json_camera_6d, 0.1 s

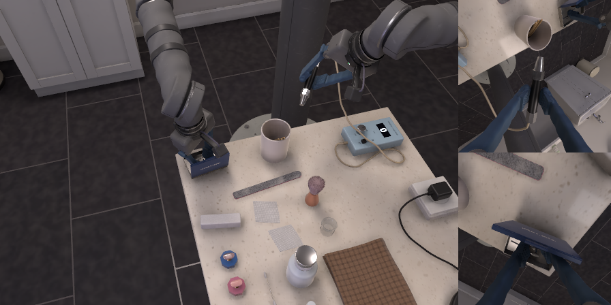R -64 20 1024, 11 50 86, -60 72 -35, 19. L 187 -168 932, -41 17 90, -84 -44 -30, 17. Camera 1611, -2 -60 -80
{"right": {"position": [-0.064, 0.020, 1.024], "rotation": [0.795, 0.477, -0.375, -0.597, 0.724, -0.345], "gripper": 0.019}, "left": {"position": [0.187, -0.168, 0.932], "rotation": [-0.347, 0.880, -0.326, -0.843, -0.444, -0.303], "gripper": 0.017}}

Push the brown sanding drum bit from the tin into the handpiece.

{"right": {"position": [-0.066, 0.022, 1.023], "rotation": [0.795, 0.474, -0.379, -0.594, 0.733, -0.331], "gripper": 0.016}, "left": {"position": [0.187, -0.168, 0.932], "rotation": [-0.346, 0.880, -0.324, -0.843, -0.444, -0.304], "gripper": 0.000}}
